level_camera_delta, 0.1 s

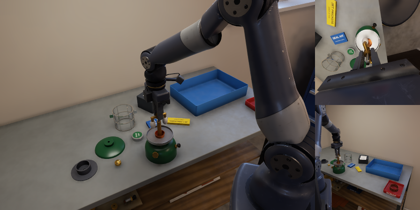R -25 508 672, 1 100 0, 43 0 -90, 21. Base. Camera 710, -3 57 82, 100 6 0

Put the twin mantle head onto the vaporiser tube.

R500516500500500500495 B500500500
